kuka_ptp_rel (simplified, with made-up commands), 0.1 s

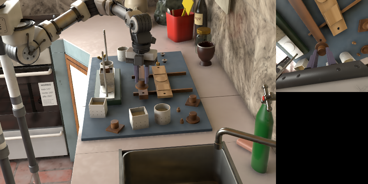R joints -40 108 87 105 -110 -89 45, 698 -119 116, -4 0 -100, 94 -34 -4, 27. Torso joints 671. Base. Camera 641 -1421 767, 3 88 -48, 100 -6 -6

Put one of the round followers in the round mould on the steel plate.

PTP_REL {A1 -3.61, A2 0.16, A3 -1.44, A4 2.21, A5 -1.36, A6 -0.99, A7 1.02}
GRIP(18.6)
